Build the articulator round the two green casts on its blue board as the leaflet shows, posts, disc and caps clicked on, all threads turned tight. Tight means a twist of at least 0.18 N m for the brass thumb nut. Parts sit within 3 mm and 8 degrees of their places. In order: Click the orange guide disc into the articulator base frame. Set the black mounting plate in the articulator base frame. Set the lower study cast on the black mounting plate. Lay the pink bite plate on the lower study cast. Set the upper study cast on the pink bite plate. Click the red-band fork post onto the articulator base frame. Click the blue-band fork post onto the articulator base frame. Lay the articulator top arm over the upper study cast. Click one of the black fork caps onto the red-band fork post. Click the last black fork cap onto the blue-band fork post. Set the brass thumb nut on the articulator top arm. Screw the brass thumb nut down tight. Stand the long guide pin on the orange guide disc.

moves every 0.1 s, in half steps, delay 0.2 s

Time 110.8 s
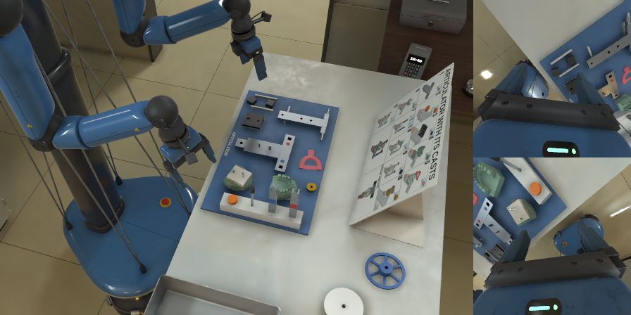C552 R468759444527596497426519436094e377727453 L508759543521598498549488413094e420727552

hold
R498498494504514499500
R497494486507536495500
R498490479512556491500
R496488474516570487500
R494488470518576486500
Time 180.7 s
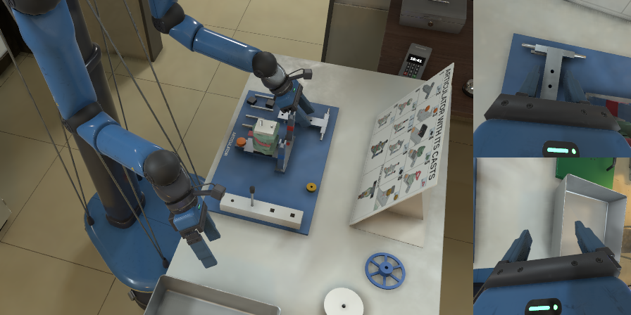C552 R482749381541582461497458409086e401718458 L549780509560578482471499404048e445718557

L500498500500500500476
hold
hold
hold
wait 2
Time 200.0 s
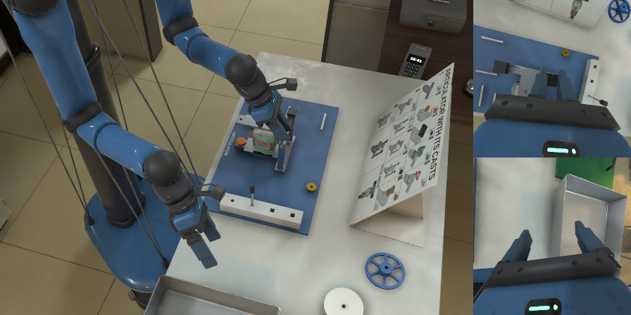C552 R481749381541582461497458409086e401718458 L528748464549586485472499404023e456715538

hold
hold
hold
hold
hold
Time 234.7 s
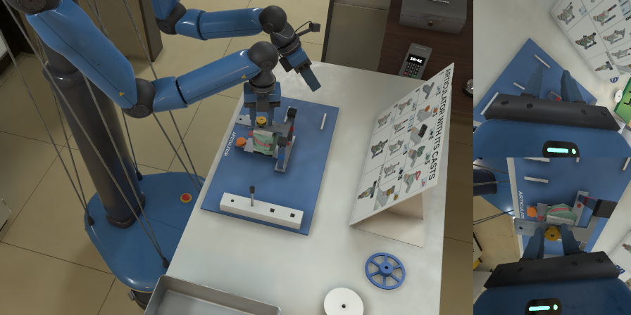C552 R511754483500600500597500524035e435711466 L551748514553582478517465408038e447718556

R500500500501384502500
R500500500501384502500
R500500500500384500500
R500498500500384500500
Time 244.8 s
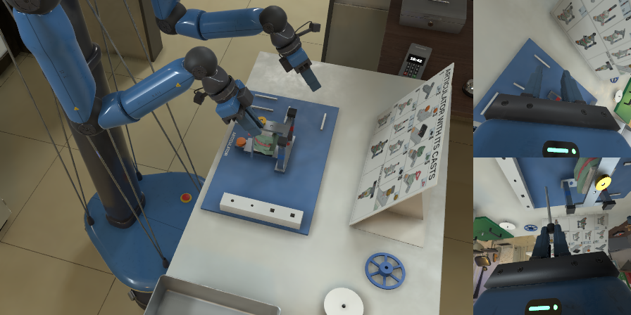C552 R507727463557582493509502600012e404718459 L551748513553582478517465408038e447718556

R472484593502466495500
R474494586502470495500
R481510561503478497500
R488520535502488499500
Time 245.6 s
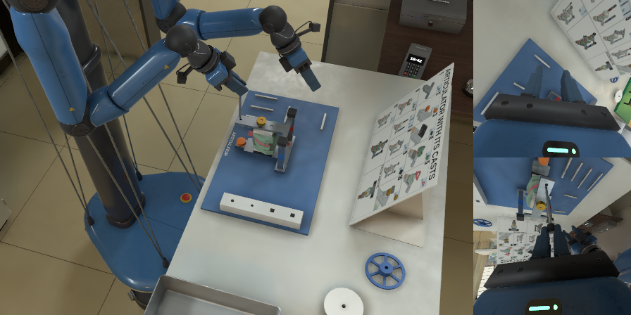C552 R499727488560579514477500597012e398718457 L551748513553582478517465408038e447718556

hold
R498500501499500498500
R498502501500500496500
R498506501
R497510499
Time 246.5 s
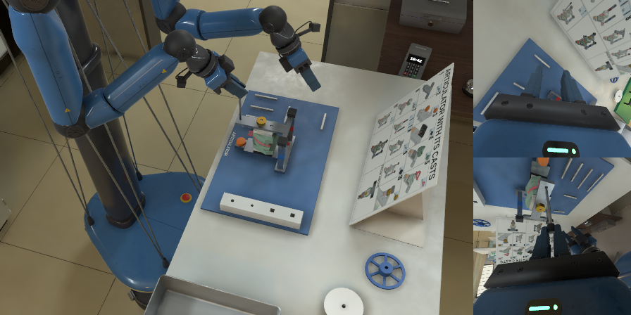C552 R499729488561578514478500597012e395718456 L551748513553582478517465408038e447718556

hold
hold
R500520500
R500544500
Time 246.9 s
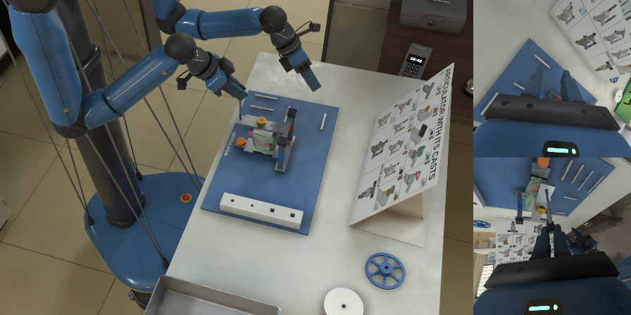C552 R499731488561578514478500597012e394718456 L551748514553582478517465408038e447718556

R498554501
R498554501
R500554500
R499554498
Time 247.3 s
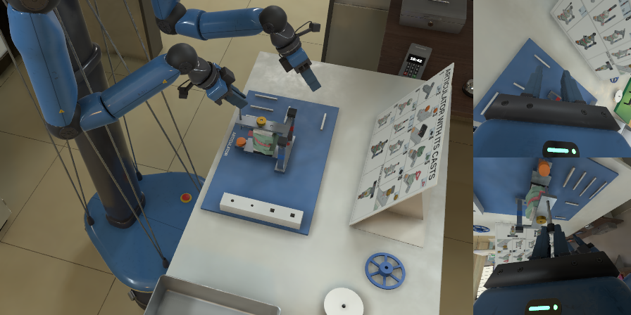C552 R499743488561578514478500597012e390718455 L551748513553582478517465408038e447718556

R500542500
R500528500
R498514501
hold
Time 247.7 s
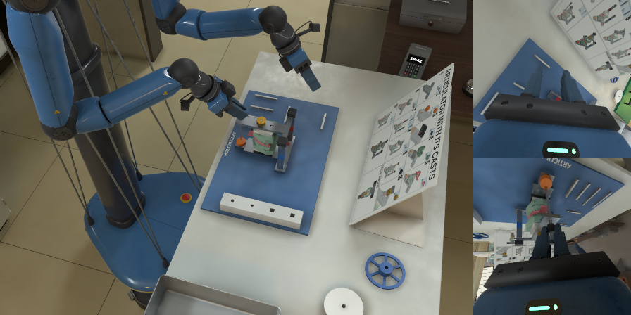C552 R499751488561578514478500597012e388717454 L551748513553582478517465408038e447718556

hold
hold
R500500500500500500515
hold
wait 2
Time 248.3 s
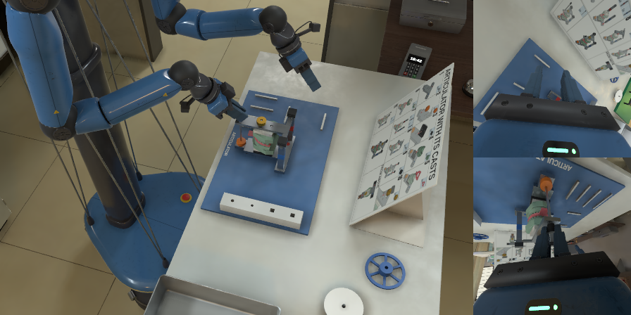C552 R499751488562578514478500597012e388717454 L551748514553582478517465408038e447718556

hold
hold
hold
hold
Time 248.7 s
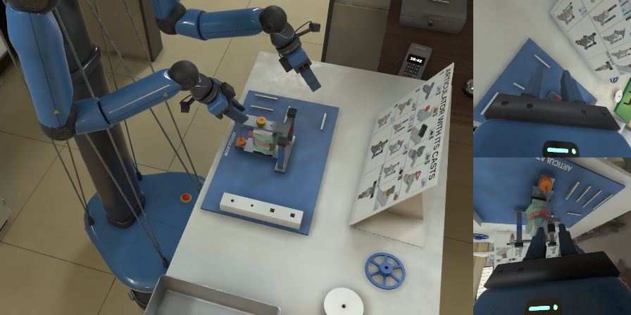C552 R499752488561578514478500597027e388717454 L551748514553582478517465408038e447718556

R497478497
R488456492500500500510
R466458475
R442470456500500500520
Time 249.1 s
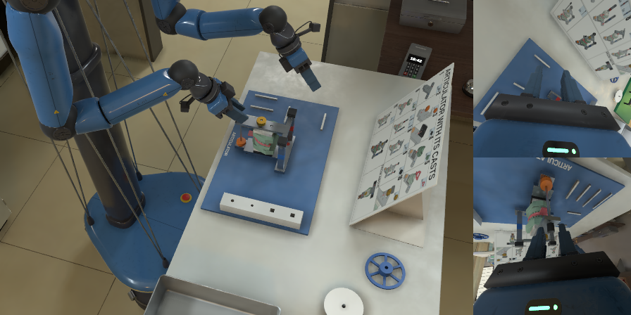C552 R498748487562578514478500597027e387717454 L551748514553582478517465408038e447718556

R429478446
R427482445502500499522
R430484448
R436488452500502500504
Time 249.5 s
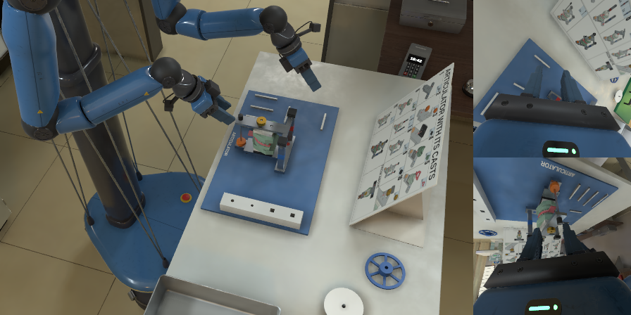C552 R483741476562577515477500597056e371713452 L551748513553582478516465408038e447718556

R451492464
R470494478498500501500
R485498489
hold
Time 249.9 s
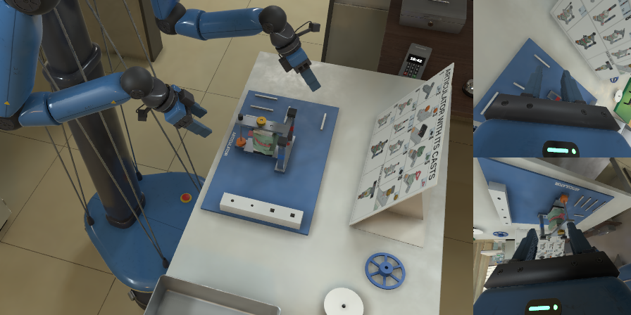C552 R473739468562577514478500598060e357707457 L551748513553582478516465408038e447718556

hold
hold
hold
hold
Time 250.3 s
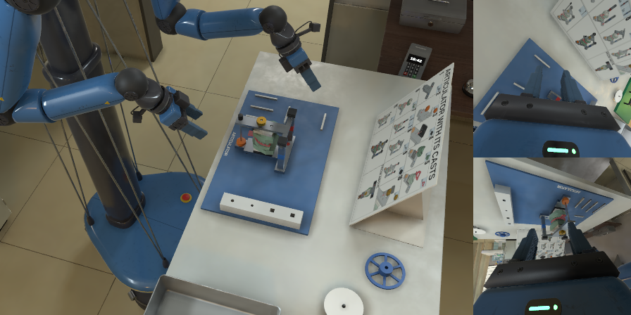C552 R472739467561578514478500598060e357707457 L551748513553582478517465408038e447718556

hold
hold
hold
hold
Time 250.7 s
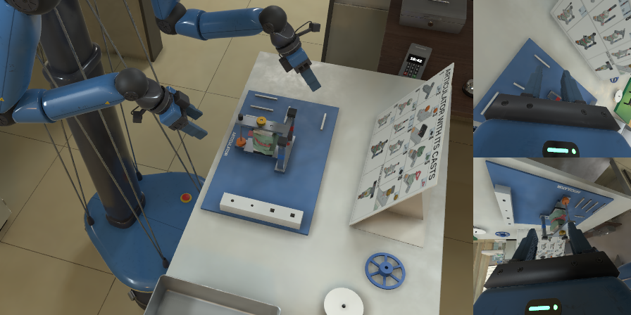C552 R471739468561578514478500598060e357707457 L551748514553582478517465408038e447718556

hold
hold
hold
hold
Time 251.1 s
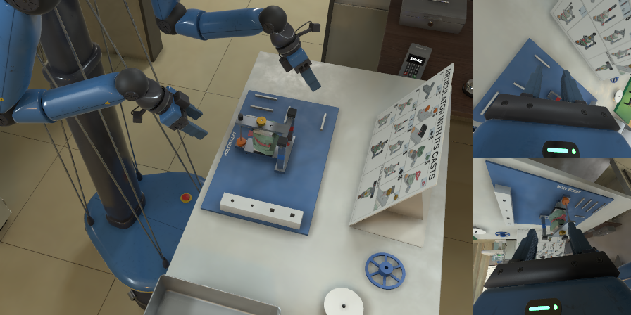C552 R472739467561578514478500598060e357707457 L551748513553582478517465408038e447718556

done
